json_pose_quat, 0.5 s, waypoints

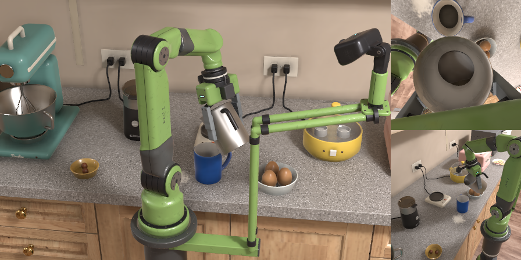R 192 -137 197, -17 -21 -96, 78 -62 0, 88. Camera -1269 -299 1076, 85 14 -51, 15 -99 -2
{"arm": {"position": [0.192, -0.137, 0.197], "rotation": [0.057, 0.893, 0.430, -0.120], "gripper": 0.088}}

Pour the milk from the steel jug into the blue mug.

{"arm": {"position": [0.187, -0.151, 0.150], "rotation": [0.082, 0.886, 0.423, -0.172], "gripper": 0.079}}
